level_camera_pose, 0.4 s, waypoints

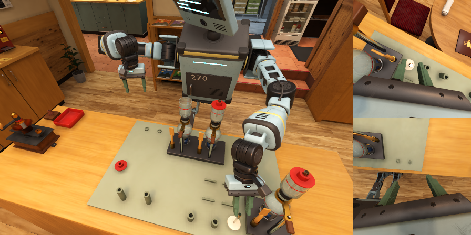R -203 460 701, 0 100 -1, -100 0 -6, 72. L 208 611 204, 0 86 -50, -100 0 -1, 30. Base. Camera 750, -1 68 73, 100 1 0
R449615425500600499400500494072 L552653301500586450400500499030 B500500500

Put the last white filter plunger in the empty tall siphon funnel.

L552662301
